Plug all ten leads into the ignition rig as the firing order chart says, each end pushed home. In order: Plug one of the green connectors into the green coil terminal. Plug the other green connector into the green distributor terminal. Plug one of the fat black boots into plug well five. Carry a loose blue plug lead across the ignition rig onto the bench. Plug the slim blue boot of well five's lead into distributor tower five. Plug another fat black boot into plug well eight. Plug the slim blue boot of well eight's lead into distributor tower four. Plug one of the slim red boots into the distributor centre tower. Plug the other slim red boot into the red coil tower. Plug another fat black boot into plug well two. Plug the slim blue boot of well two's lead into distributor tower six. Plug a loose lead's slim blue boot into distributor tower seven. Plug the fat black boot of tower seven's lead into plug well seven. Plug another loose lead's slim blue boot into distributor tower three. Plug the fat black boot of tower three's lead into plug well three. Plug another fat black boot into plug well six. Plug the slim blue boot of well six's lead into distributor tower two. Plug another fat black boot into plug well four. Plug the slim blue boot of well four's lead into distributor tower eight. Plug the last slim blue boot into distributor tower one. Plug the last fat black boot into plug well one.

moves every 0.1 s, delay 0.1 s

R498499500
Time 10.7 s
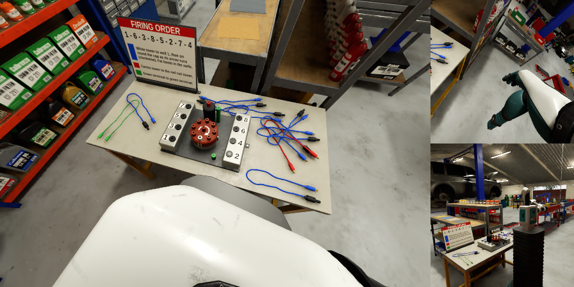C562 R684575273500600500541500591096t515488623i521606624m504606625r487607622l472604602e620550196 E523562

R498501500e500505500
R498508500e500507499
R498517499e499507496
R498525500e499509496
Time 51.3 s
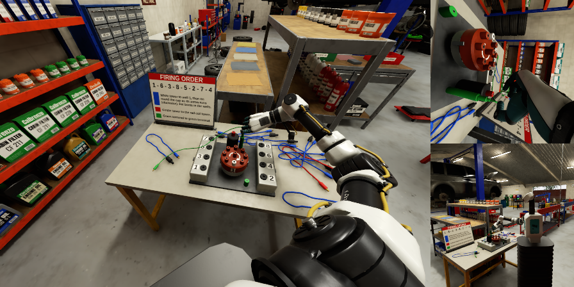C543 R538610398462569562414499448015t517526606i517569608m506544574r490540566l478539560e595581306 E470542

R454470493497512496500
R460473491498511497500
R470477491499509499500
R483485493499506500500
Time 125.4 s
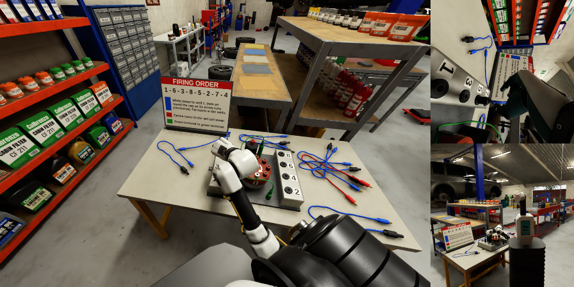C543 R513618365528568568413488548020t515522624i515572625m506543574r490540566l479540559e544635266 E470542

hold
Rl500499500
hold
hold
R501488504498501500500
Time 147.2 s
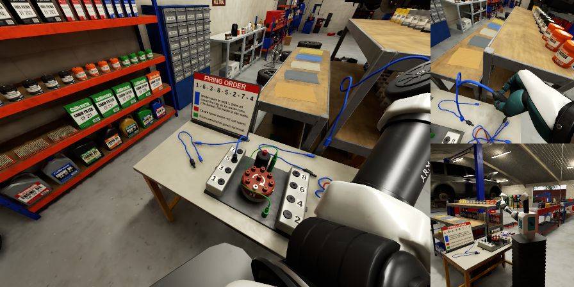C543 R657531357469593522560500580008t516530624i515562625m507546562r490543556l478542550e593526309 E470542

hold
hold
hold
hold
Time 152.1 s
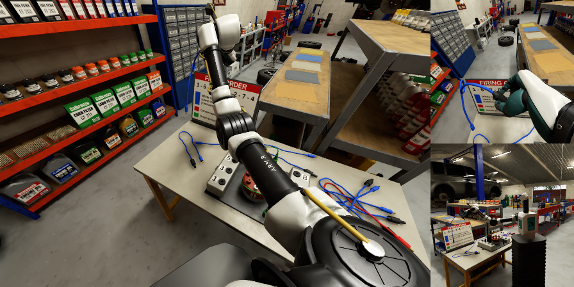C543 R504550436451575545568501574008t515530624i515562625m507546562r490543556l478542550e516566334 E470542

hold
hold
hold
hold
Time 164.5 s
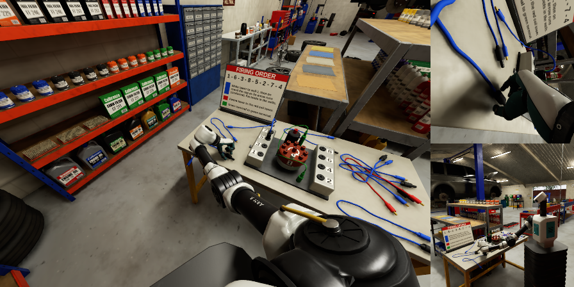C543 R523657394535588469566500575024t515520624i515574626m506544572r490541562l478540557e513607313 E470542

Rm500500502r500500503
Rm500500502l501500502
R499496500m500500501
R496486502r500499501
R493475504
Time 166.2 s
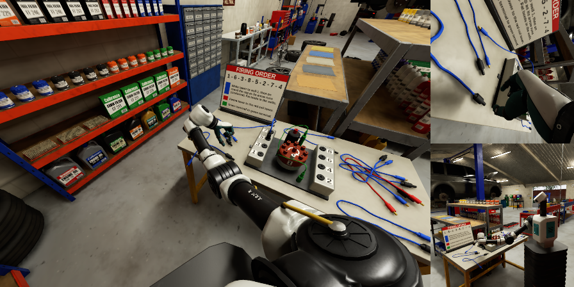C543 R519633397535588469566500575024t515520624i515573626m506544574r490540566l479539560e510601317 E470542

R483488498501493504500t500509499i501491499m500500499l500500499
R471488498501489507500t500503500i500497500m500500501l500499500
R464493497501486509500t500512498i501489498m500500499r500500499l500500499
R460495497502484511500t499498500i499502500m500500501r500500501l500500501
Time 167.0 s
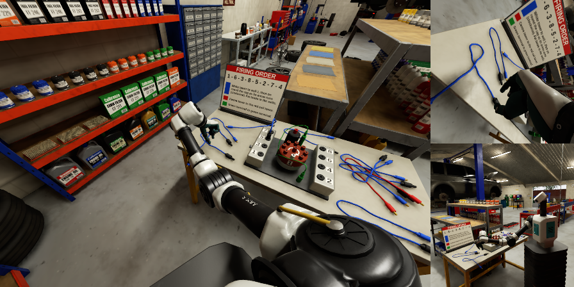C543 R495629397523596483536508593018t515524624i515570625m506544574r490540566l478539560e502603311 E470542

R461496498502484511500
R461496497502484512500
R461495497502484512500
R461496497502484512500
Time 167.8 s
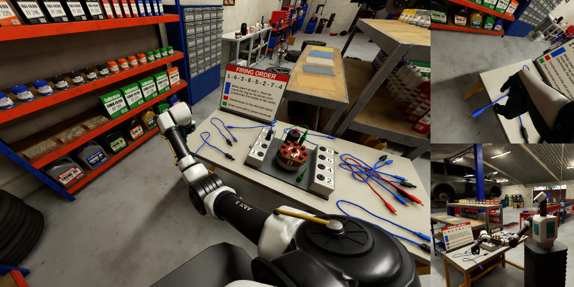C543 R462628397498600493488507599018t515523624i515570625m506544574r490540566l478539560e496603306 E470542

R463495496502484511500
R469496496502487509500
R479496497501491507500
R489496498
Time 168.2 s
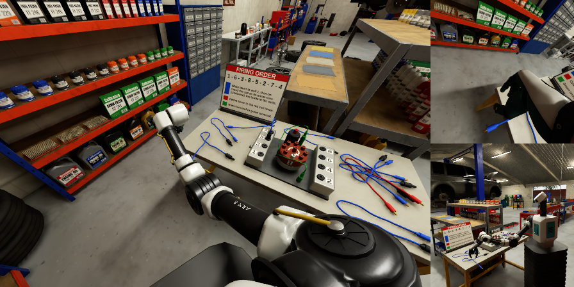C543 R448627396486599494467501594018t515523624i515570625m506544574r490540566l478539560e494602307 E470542

R496497499
hold
R500499498
hold
Rt500499500i500502500
Rt500491502i500511502
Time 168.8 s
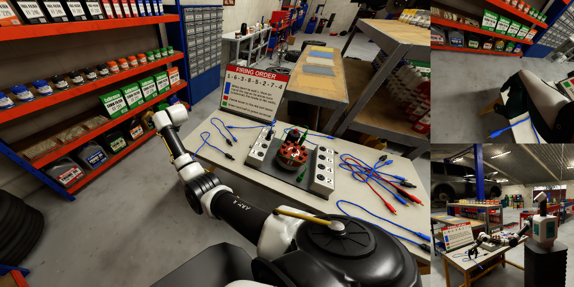C543 R446626396484598494465500594018t515523624i515570625m506544574r490540566l478539560e494601307 E470542

Rt500479502i500523502
Rt500470499i500530499
Rt500473497i500524497
hold
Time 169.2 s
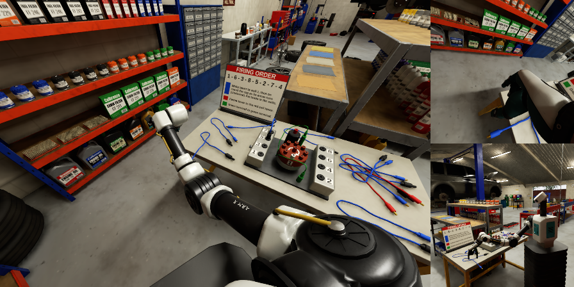C543 R446626396484598494465500594056t515500626i515597626m506544574r490540566l478539560e494601307 E470542

hold
hold
hold
hold
hold
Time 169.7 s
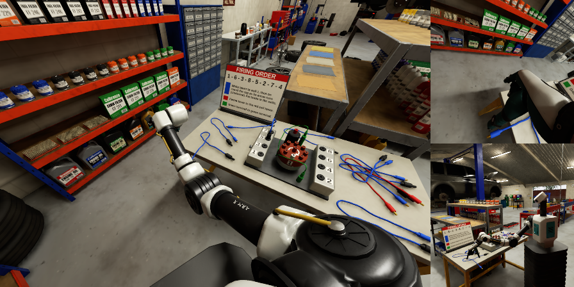C543 R446626396484598494465500594071t515488623i515603624m506544574r490540566l478539560e494601307 E470542

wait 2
B501501498
B505503493
B510505487
B516507480
B521509473
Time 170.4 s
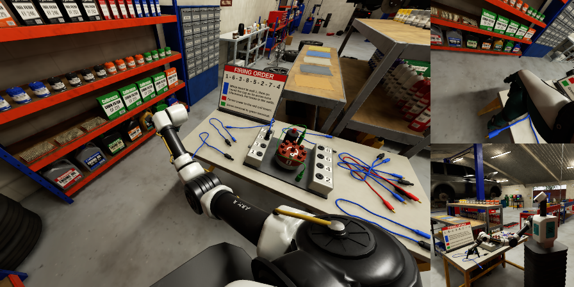C543 R446626397484598494465500594071t515488623i515603624m506544574r490540566l478539560e493601308 E470542

B526512467
B530514461
B534515455
B538516451
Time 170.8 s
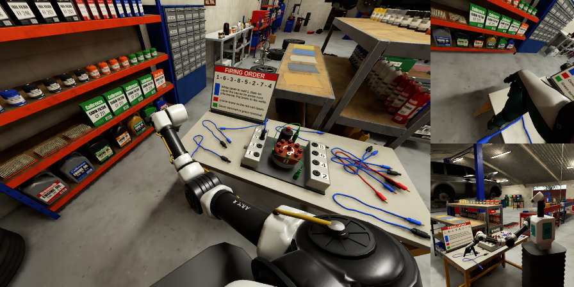C543 R446626396484598494465500594071t515488623i515603624m506544574r490540566l478539560e493601308 E470542

B542518446
B544519443
B546520440
B548520438
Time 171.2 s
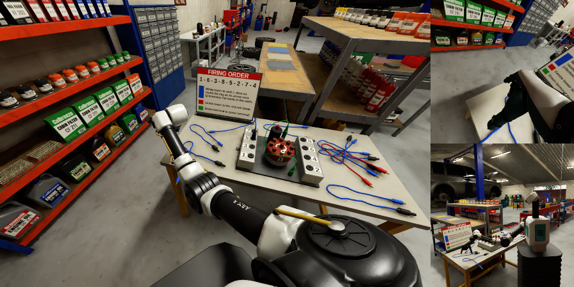C543 R446626397484598494465500594071t515488623i515603624m506544574r490540566l478539560e494601309 E470542

B550520436
B550521436
B550521436
B548520438
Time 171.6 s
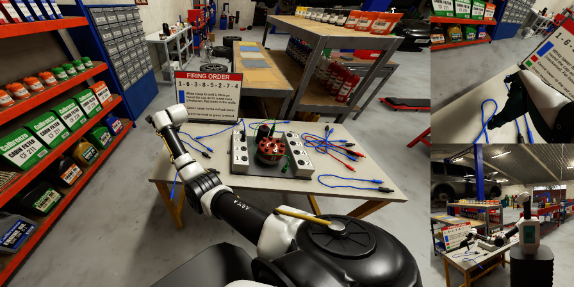C543 R446627396484598493465501594071t515488623i515603624m506544574r490540566l478539560e494601309 E470542

B548520438
B545519442
B543518445
B540517448
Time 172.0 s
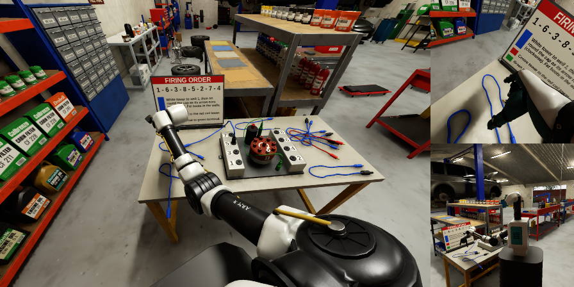C543 R447626396484598493465500594071t515488623i515603624m506544574r490540566l478539560e494601308 E470542

B536516452
B532515458
B528513464
B524511469
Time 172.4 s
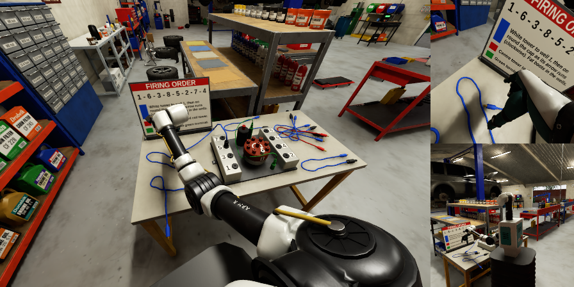C543 R447626396484598493465500594071t515488623i515603624m506544574r490540566l478539560e494602307 E470542

B518508476
B513506482
B508504489
hold
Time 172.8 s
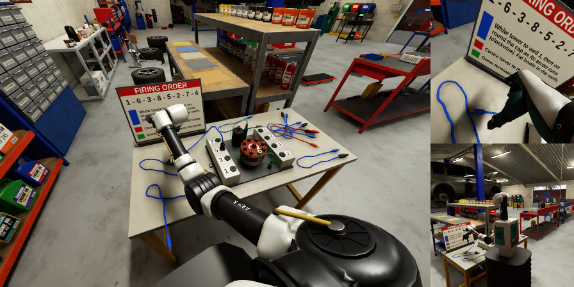C543 R447626396484598493465501594071t515488623i515603624m506544574r490540566l478539560e495602306 E470542

hold
hold
hold
hold
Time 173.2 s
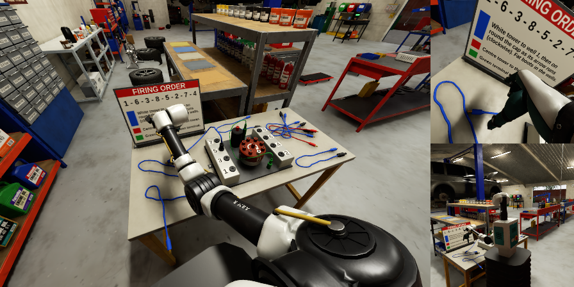C543 R446626396483598494465500594071t515488623i515603624m506544574r490540566l478539560e494601307 E470542

hold
hold
hold
hold
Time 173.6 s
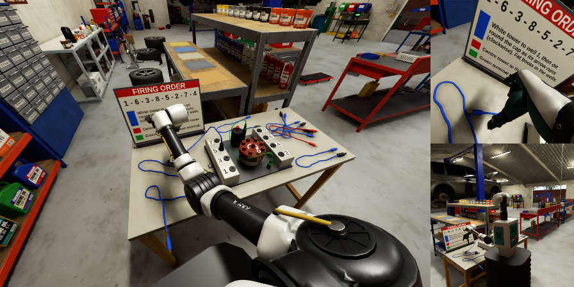C543 R446626396484598494465500594071t515488623i515603624m506544574r490540566l478539560e494601307 E470542

hold
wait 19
R500504497500499500500t500505501i500498501
R501510496499498501500t500516501i500488501
R502514496498496502500t500516500
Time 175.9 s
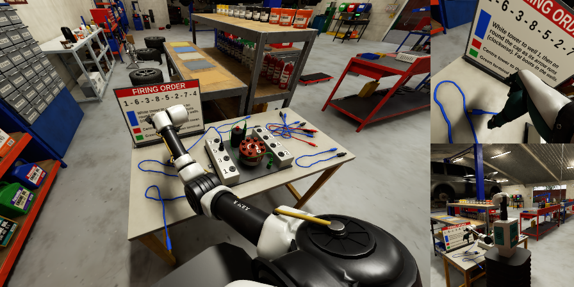C543 R446629396483598493464501593063t515494624i515599626m506544574r490540566l478539560e495602306 E470542

R502513497498494504500t500513495i500488496
R502513498498492504500t500510490i500490489
R501511498498491504500t501511484i501488483
R501510498497491505500t501511487i501490486
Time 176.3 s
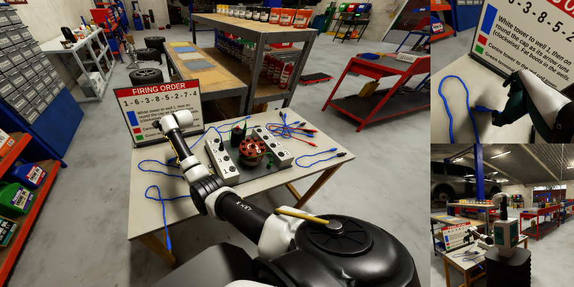C543 R447634395479597488455501589036t516511615i515581615m506544574r490540566l478539560e498604307 E470542

R501511497497492505500t501512491i501490492
R502512497497492505500t499502499i500499501l500500499
R502512497498492504500t501512496i502489496m500500498r500501498l501500498
R502511497498492504500t500502499i501496498m500499500r500500499l500500499
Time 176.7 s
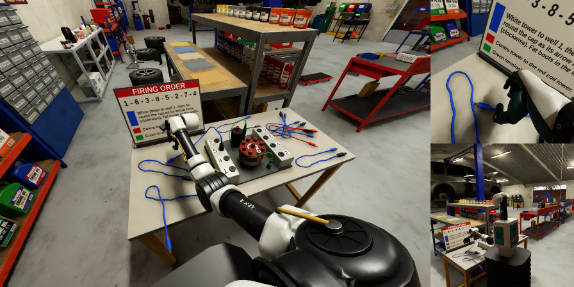C543 R447640394475595481444502583023t516521607i516573609m506544574r490540566l478539559e503605310 E470542

R502510496497492504500t501512496i502487494m500500498r500500498l500500498
R502512495497492505500t500496501i500500501m500500501r500500501l500500501
R502515495498493504500t501505499i501493499m500500498r500500499l501500499
R501515496499496503500t500495502i499506503m500500501r500500501l500500501
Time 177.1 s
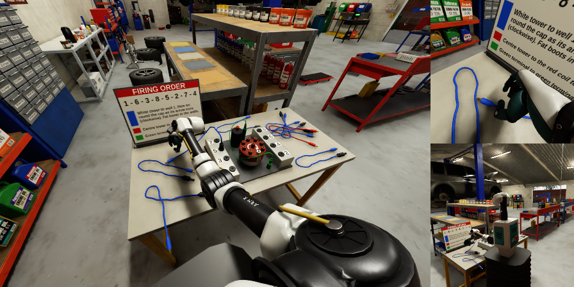C543 R448646392472593475435501576013t517526605i518565606m506544573r490540565l479539559e506605312 E470542

R500511497m500500501r500500501l500500501
R500506497
hold
hold
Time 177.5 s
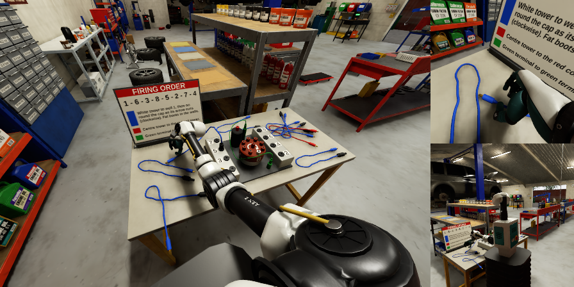C543 R448649392471592474434500576018t517523607i517570608m506544574r490540566l478539560e507605312 E470542

hold
R497503494503502497500
R494507490505504494500
R491512487506506493500
R490513489506506493500
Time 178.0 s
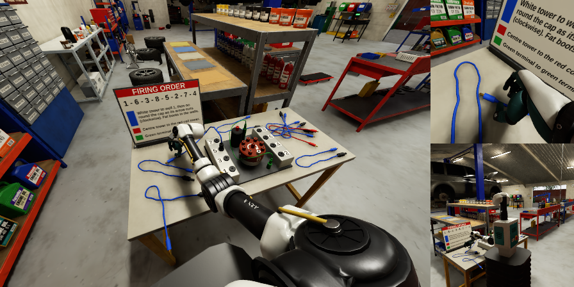C543 R447652390475594479437500578018t517523607i517570608m506544574r490540566l478539560e504609306 E470542

R491518490504504495500
R493519493
R496516496501500499500
R498511497
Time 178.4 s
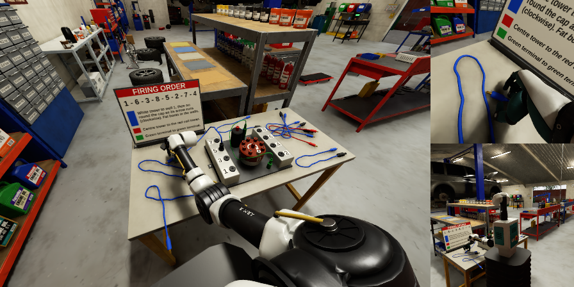C543 R444659387479597484441500581018t517523607i517570608m506544574r490540566l478539560e501610303 E470542

R499505498
hold
hold
Rt501505500i501495500
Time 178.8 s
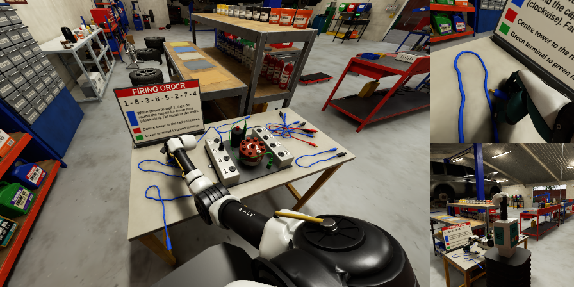C543 R443662387480597485441500581018t517523607i517570608m506544574r490540566l478539560e501610303 E470542

hold
Ri500495500
Rt500502500i500495500
Rt500501500i500495500
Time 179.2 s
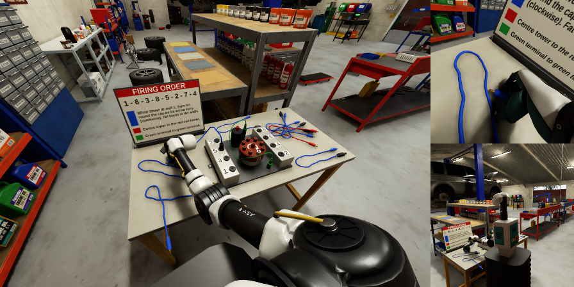C543 R443662387480597485441500581011t518528607i518565608m506544574r490540566l478539560e501610303 E470542

Rt500502500i501495500
Rt500503500i501495500
Rt500504500i501495500
Rt500501500i500499500
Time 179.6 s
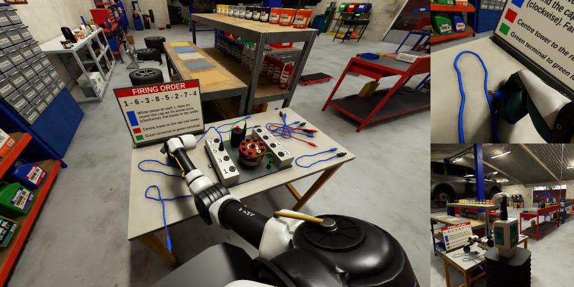C543 R443662387480597485441500581006t518530607i518560608m506544574r490540566l478539560e501610303 E470542

Rt501508495i501492495m500500499r500500499l501500499
Rt502518490i503484489m500500497r500500497l501500497
Rt503524485i505479484
Rt503522487m500500497r500500497
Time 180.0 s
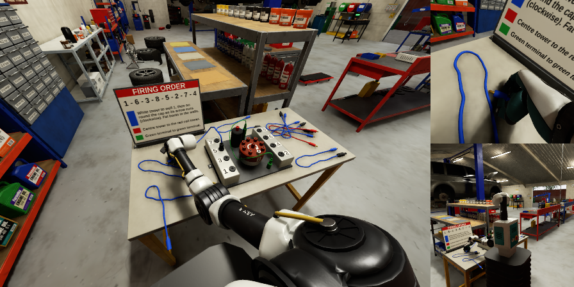C543 R443662387480597485441500581003t518533605i519558607m506544572r490540564l479539558e501610303 E470542

Rt503523487i505478485m500500497r500500497l500500498
Rm500500497l501500498
Rm500500497r500500497l501501498
Rm500500497r500500497l500501498
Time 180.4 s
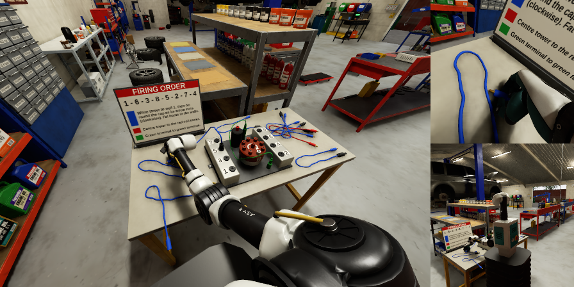C543 R443662387480597485441500581002t518534606i518558607m507544569r490540561l479539555e501610303 E470542

hold
Rm500500497r500501497l500500498
hold
Rm500501497l500501498
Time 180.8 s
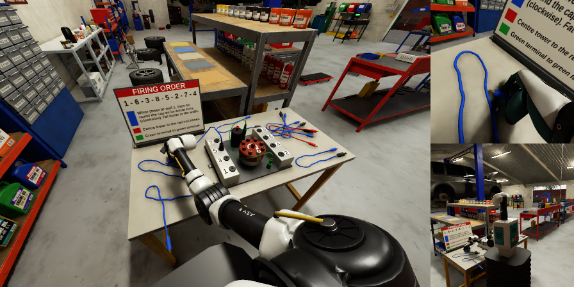C543 R443662387480597485441500581002t518534606i518558607m507544565r490541557l479540553e501610303 E470542

hold
Rr499501499
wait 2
R500486499501499500500i505477484r500502499
R502472499503497499500
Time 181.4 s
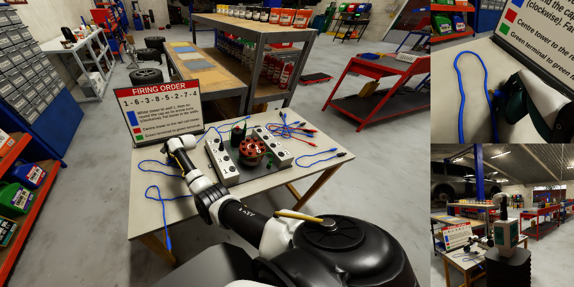C543 R444661387480597485441500580003t518534606i518558607m507545563r490542556l478541551e501610303 E470542

R506457499507492498500
R512450498509488497500
R517447499511486497500
R520451500512485497500
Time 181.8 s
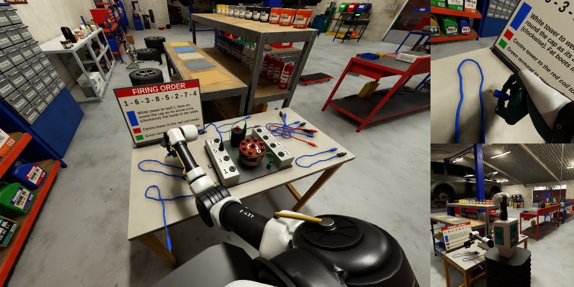C543 R448642387485599494430493571003t518534606i519558608m507545563r490543556l478541551e503612302 E470542

R523454500513484497500
R525457500513484498500
R526459501513484499500
R528460502513484499500
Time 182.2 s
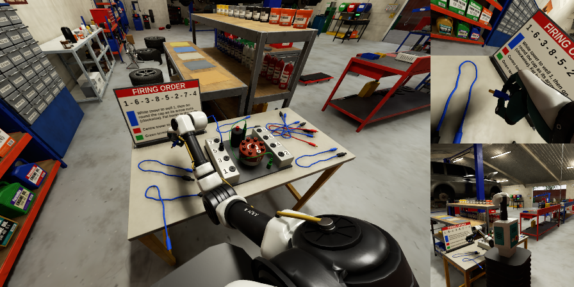C543 R458625388487599510416484552003t518534606i519558608m507545563r490543556l478541551e509613305 E470542

R530461504512484500500
R532463505512484500500
R534466505512484500500
R535468505512483501500
